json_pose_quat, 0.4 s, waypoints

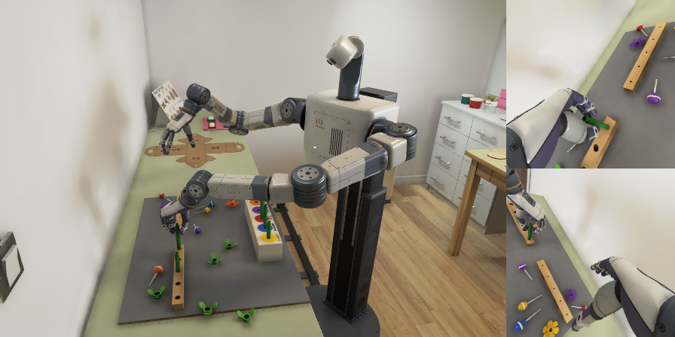R 470 -450 280, 0 0 -100, 100 0 0, 96, tips 15 -12 123, 21 106 124, 4 106 125, -13 107 122, -28 104 102. L 637 -184 109, 0 0 -100, -51 86 0, 16, tips 15 -32 124, 24 -63 125, 7 -61 125, -10 -40 66, -21 -39 59. Base. Camera 1101 789 806, -57 -71 -41, -78 62 1
{"right": {"position": [0.470, -0.450, 0.280], "rotation": [0.001, -0.707, -0.707, 0.000], "gripper": 0.096, "thumb": [0.015, -0.012, 0.123], "index": [0.021, 0.106, 0.124], "middle": [0.004, 0.106, 0.125], "ring": [-0.013, 0.107, 0.122], "little": [-0.028, 0.104, 0.102]}, "left": {"position": [0.637, -0.184, 0.109], "rotation": [0.001, -0.263, 0.965, -0.001], "gripper": 0.016, "thumb": [0.015, -0.032, 0.124], "index": [0.024, -0.063, 0.125], "middle": [0.007, -0.061, 0.125], "ring": [-0.010, -0.040, 0.066], "little": [-0.021, -0.039, 0.059]}, "base": [0.000, 0.000, 0.000]}

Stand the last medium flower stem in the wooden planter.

{"left": {"position": [0.637, -0.185, 0.103], "rotation": [0.000, -0.257, 0.966, -0.001], "gripper": 0.005, "thumb": [0.015, -0.035, 0.125], "index": [0.024, -0.057, 0.126], "middle": [0.007, -0.055, 0.125], "little": [-0.022, -0.039, 0.059]}}
